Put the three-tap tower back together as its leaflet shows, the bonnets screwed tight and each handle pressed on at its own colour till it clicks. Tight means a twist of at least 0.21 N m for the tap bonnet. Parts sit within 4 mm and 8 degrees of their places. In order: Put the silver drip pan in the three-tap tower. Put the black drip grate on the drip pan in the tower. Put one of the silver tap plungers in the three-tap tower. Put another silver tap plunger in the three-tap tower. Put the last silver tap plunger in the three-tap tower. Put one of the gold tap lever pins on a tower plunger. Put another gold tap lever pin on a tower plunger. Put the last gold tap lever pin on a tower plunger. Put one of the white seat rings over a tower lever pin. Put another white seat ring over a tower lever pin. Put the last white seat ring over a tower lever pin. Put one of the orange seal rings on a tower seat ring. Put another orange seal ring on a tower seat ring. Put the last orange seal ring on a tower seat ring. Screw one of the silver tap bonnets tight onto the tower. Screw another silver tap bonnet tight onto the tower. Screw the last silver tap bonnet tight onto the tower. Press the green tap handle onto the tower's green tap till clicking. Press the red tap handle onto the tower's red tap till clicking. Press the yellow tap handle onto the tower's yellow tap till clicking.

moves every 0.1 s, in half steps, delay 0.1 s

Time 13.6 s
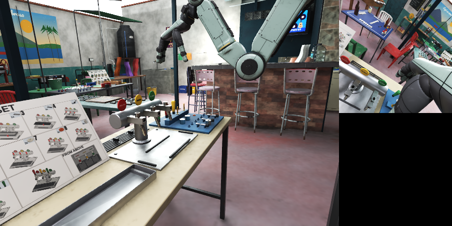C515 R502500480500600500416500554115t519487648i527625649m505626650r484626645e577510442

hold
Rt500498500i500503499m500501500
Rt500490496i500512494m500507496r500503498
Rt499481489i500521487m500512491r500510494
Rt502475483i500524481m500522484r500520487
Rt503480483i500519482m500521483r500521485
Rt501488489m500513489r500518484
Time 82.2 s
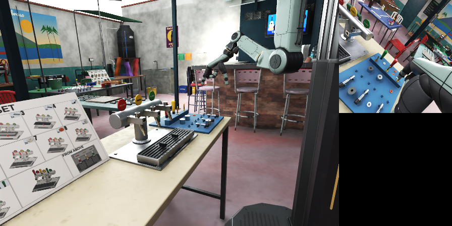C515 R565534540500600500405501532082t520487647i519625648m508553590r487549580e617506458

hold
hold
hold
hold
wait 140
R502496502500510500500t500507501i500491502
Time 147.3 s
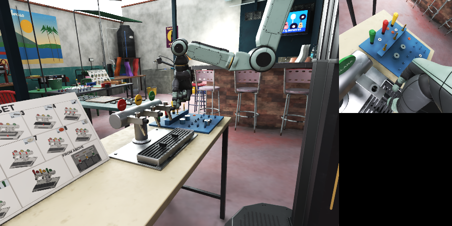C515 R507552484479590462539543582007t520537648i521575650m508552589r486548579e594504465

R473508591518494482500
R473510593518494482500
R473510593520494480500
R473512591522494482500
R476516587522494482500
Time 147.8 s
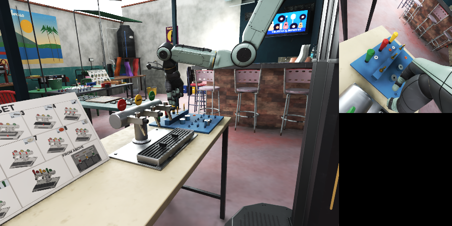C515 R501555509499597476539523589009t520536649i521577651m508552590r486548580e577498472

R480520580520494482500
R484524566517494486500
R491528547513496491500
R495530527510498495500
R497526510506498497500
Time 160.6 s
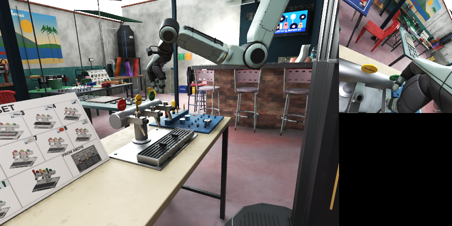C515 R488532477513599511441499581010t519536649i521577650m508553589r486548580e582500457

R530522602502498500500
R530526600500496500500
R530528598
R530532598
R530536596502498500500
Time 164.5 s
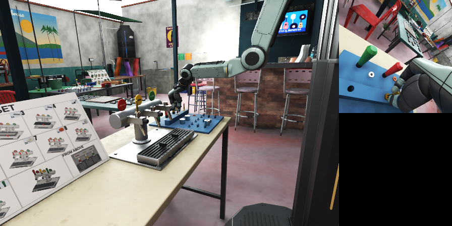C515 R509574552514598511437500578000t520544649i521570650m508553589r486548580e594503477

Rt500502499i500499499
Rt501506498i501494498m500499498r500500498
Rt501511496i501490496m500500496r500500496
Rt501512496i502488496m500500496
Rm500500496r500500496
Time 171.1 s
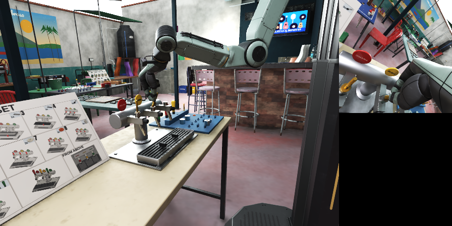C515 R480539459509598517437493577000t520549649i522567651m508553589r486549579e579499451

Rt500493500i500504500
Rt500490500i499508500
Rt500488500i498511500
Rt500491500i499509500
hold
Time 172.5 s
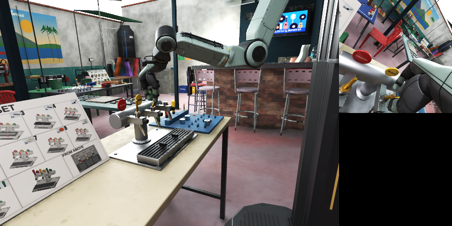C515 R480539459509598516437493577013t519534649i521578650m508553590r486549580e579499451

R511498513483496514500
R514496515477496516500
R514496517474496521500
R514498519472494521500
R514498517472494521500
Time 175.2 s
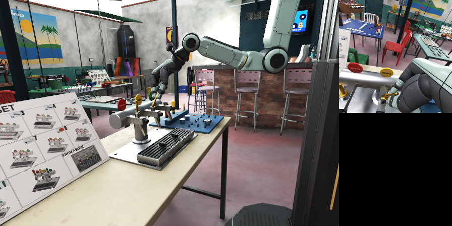C515 R485537465478594475431503573000t520542649i522567651m508553590r486549580e605506461

Rt501508497i501492496m500499497r500500497
Rt501513496i502488495m500499496r500500496
Rt501513496i502488495
Rm501500496r500500497
Ri502487496m501500496r500500497
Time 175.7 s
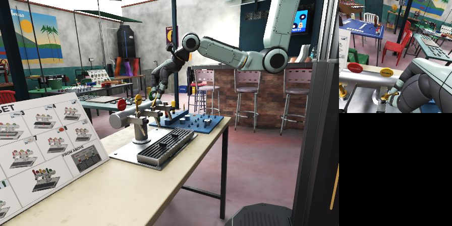C515 R485537465478594475431503573000t519543648i522565650m508552586r486549576e605506461

Rm500500496r500500497
Rm500500496r500501497
Rm500500496r500501497
R498500498
R496498496505500493500t502512496m500501497r500501497
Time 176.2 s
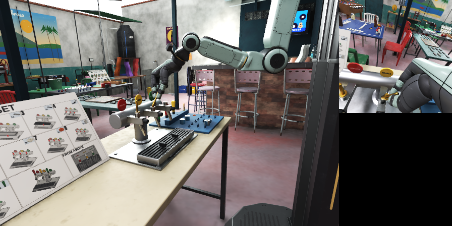C515 R485537465478594475431503573000t519543648i522565651m508552580r486550572e605506461

R493494493511500487500
R491494491514500483500
R487494489518500480500m500501499r500501498
R487494487520500478500
R487494487520500476500
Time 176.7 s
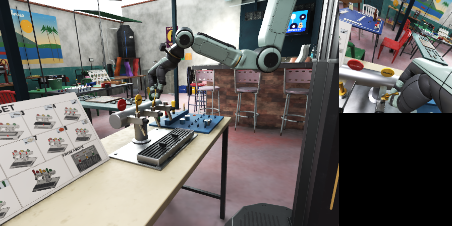C515 R483536464489598485432504573000t519543648i522565651m508554577r486551568e596504460

R487494487520500476500
R485496487520498478500
R487496487518498480500
R491496489514500483500
R493498493511500487500
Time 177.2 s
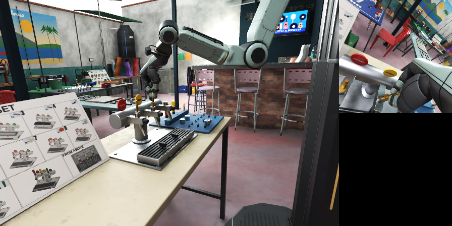C515 R480535461510599504432504574000t519543648i522565651m508554576r486552567e580499455

R496500496507500491500
R498500498
hold
hold
hold
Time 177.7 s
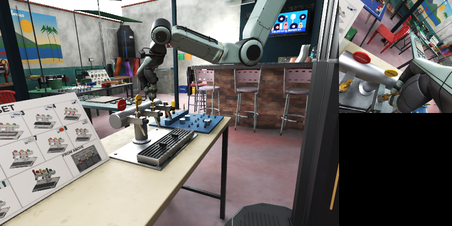C515 R479535460517598509433504574000t519543648i522565651m508554576r486552567e575497453

R502498500498500504500
R504500500499500506500
R504502502
R502504502t503512496
R500506500
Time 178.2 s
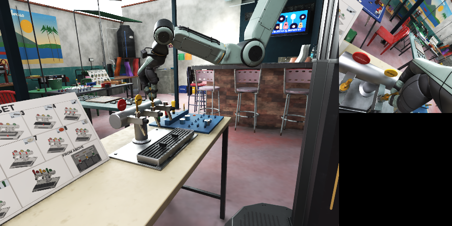C515 R480535460514599509433503574000t519543648i522565651m508554576r486552567e577498453

R500508500
R500510500
R500510500
R500510500
R500510500
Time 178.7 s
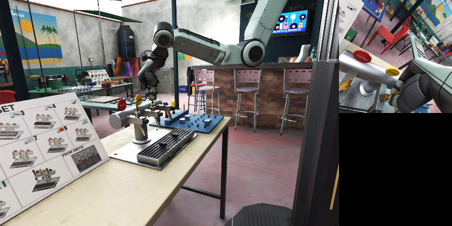C515 R480538460514599509433503574000t520543648i522565651m508554576r486552567e577498453

R502510500
R502508498
hold
R500500500
hold
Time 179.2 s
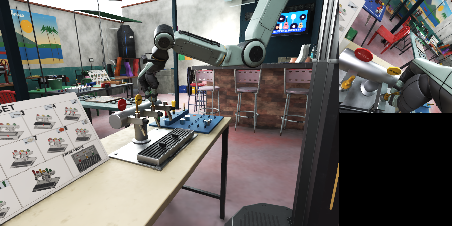C515 R480540460514599509433503574000t520543648i522565651m508554576r486552567e578498453

Rt502510497i502489496
Rt501504499i501495499
Rt500499500i500501500
hold
hold
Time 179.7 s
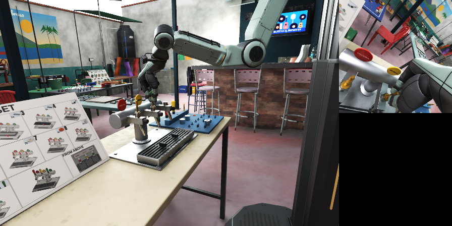C515 R480540460514599509433503574000t519542648i522566651m508554576r486552567e578498453

Rt501499500i500501500
Rt500498500i499502500
Rt500494500i499507499m500500502r500499502
Rt500491500i499511499m500498505r500499506
Rm500496507r500499506
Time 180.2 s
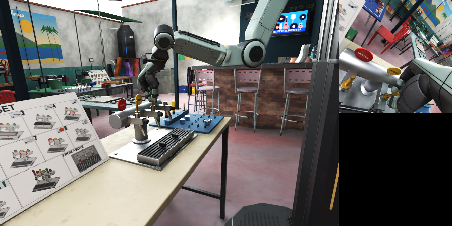C515 R480540460514599509433503574006t519537648i521571650m508554577r486551568e578499453

Rt500496500i499506500m500500506r500499507
Rt500500501m500501505r500499506
Rt500501500m500501505r500498505
Rm500499504r500499503
Rt500501500m499500503
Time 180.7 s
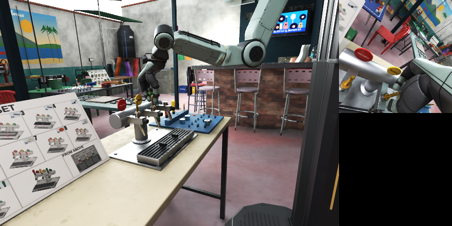C515 R480540460514599509433503574014t520533649i520579650m508552587r486548578e578498453

Rr500500501
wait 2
R500492500
R500482500
R502474500
R504472502m500500501
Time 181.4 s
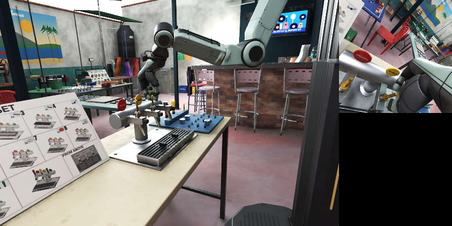C515 R480537460514599509433503574013t520534649i520579650m508552589r486548580e578498453

R519480504502502502500
R535496511504504504500
R556518517509504507500
R572536519513506509500
R582548520517510510500
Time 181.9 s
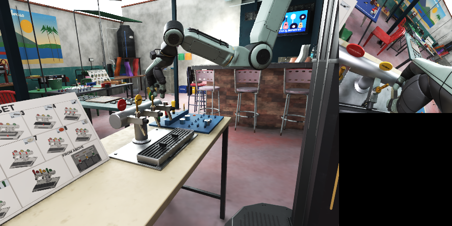C515 R489537463510599513435496576013t520534649i520579650m508552590r486548580e585501454

R584554520519512512500
R578554518517510512500
R568550517517508510500
R548542517513506507500
R528534515509504505500
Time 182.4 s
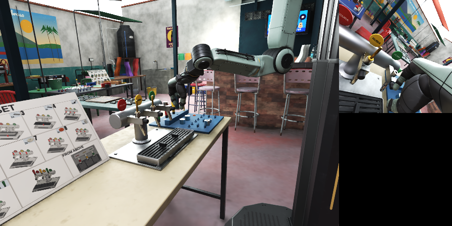C515 R509550469501596528443477579013t520534649i520579650m508552590r486548580e609506459

R509526511
R495518507500502500500
R494508503500502500500
R498502500
R500500500
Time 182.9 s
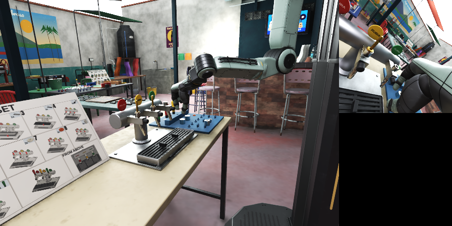C515 R510555471500595531445474580013t520534649i520579650m508552590r486548580e612506460

hold
hold
R496500502
R492498505500500498500
R490498505
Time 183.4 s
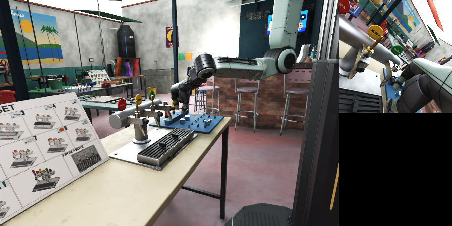C515 R510555472500595531445474580013t520534649i520579650m508552590r486548580e612506460

R492500505
R494500503
R496500502
hold
R498500500
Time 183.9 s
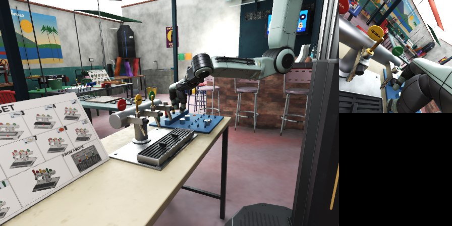C515 R508555473500595531445475580013t520534649i520578650m508552590r486548580e610506459

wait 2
R506500503t500502500
R515500511i500500501
R519502530498498498500t500506499i500495499m500500498r500500499
R519502550496498498500t501510497i502489497m500500496r500500496
R517502573496500498500t500499500i500499500m500500501r500500501
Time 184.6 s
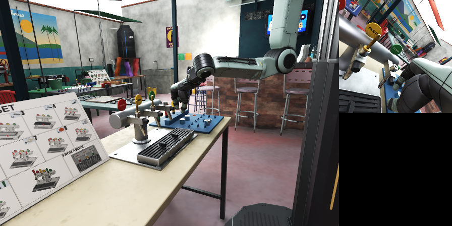C515 R511555476501595530444475579009t520536649i521578650m508552589r486548579e613506460

R513504589496498496500r500500502
R510504600496498496500
R508502604496498496500
R508502604496498496500
R510504603496498496500
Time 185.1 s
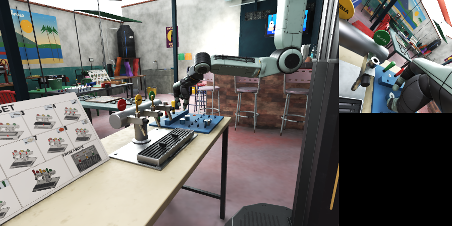C515 R514556500504597524442482580009t520536649i521576650m508552590r486548580e619506461

R510504603496498496500
R508502604496498496500
R508502604498498496500
R508504604498498496500
R508504604496498496500
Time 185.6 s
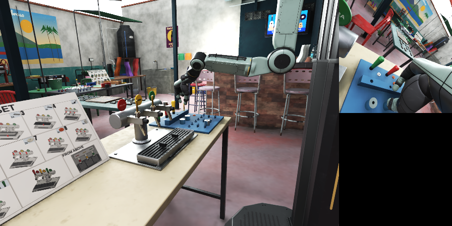C515 R517557528507598519440489579010t520535649i521576650m508552590r486548580e614506462

R508502604496498496500
R508504604496498496500
R508504602496498496500
R508504598498498496500
R507508592498498496500
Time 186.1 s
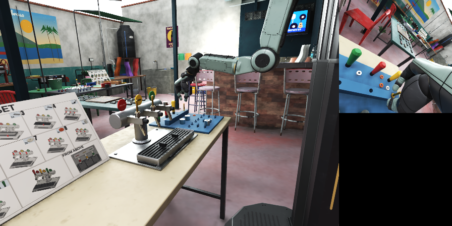C515 R519559556511599513438496578010t520535649i521576650m508552590r486548580e602505473

R507514574498498496500
R505520554498500498500
R501524530500500498500
R501524512
R500514502
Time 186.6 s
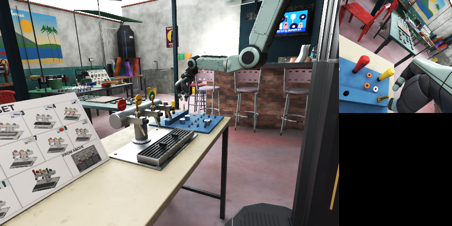C515 R521563573513599511437500578010t520535649i521577650m508552590r486548580e595501484

hold
hold
hold
R500512500
R500522500
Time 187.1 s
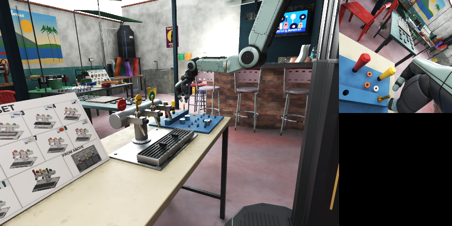C515 R521565574514598511437500577010t520535649i521577650m508552590r486548580e595501484

R502528500
R502532500
R502530500
R500524500
R500512500
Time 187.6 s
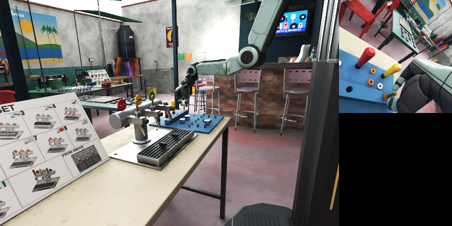C515 R521573574514598511437500578010t520535649i521577650m508552590r486548580e594501485

hold
R500500500
hold
Rt500502500i500498500
Rt500505500i501495500
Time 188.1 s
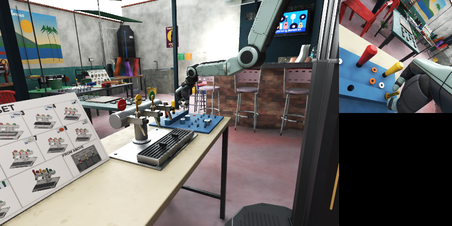C515 R521574574514598511437500577010t520535649i521577650m508552590r486548580e594501485

Rt500505500
Rt500505500i501495500
Rt500504500i500495500
Rt500504500i500495500
Rt499504500i500495500
